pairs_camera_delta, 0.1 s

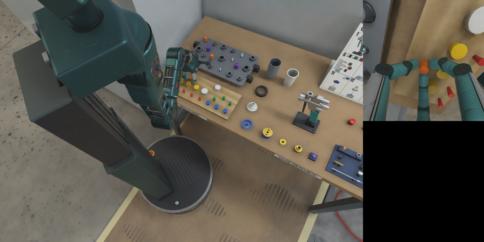R 51 -226 1165, 13 42 90, -63 73 -25, 23, tips 0 -19 153, 17 10 152, -17 10 153. Base. Camera 981, -13 -42 -90

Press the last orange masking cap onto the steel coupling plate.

position x=+0 y=+1 z=+1 rotation rx=+0.1 ry=+0.1 rz=+0.1 grip=-9 thumb thumb_x=+0 thumb_y=+5 thumb_z=+0 index index_x=-3 index_y=-2 index_z=+0 middle middle_x=+5 middle_y=-3 middle_z=+0 | base forward=+0 left=+0 turn_left=+0.0
